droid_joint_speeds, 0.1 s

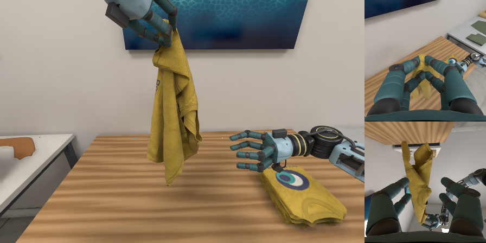R joints 82 60 -80 87 -17 65 8, 519 -136 285, 0 98 -17, -100 0 0, 60, tips 19 -38 131, 19 38 131, -19 38 131, -19 -38 131. L joints 137 34 -84 81 -77 70 -65, 528 56 580, 73 -47 -50, -55 -84 -1, 0, tips 19 5 132, 19 -9 132, -19 -4 131, -19 5 131. Torso joints 638. Base. Head 3 27. Camera 145 4 568, 89 5 -46, 5 -100 0

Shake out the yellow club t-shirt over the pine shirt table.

[0.03, -0.01, -0.13, 0.00, 0.17, -0.05, -0.14, 0.46, 0.000, 0.000, 0.000, 0.000, 0.000, 0.000, 0.000, 0.000, 0.000, 0.000, 0.000, 0.000, 0.05, 0.03, -0.07, 0.13, -0.11, -0.03, 0.30, 1.00, 0.000, 0.000, 0.000, 0.000, 0.000, 0.000, 0.000, 0.000, 0.000, 0.000, 0.000, 0.000, 0.003, 0.000, 0.000, 0.00, 0.00, 0.00]
